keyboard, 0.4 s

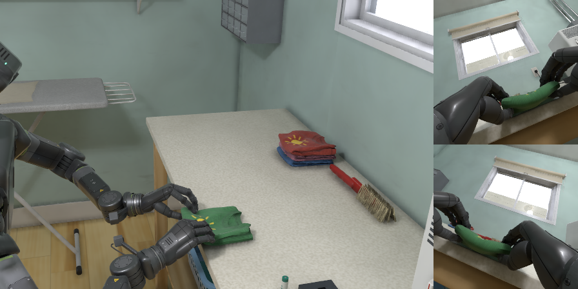R -12 747 1127, 65 42 63, 45 -89 13, 13, tips 15 30 124, 21 58 126, 4 59 126, -12 59 122, -28 62 109. L -45 747 1238, 89 42 -18, -45 88 -13, 11, tips 15 -31 125, 21 -56 127, 4 -59 126, -13 -60 122, -28 -63 109. Base. Camera 1638, 1 40 92, 100 -3 0

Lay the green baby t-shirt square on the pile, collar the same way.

R> f3 k1 j2 x13 thumb 0 6 0 index 0 -8 -1 middle 0 -7 -1 ring 0 -8 -1 little 0 -7 0 L> a1 f3 k1 j2 x11 thumb 0 1 0 index 0 3 -1 middle 0 6 0 ring 0 8 0 little 0 8 0
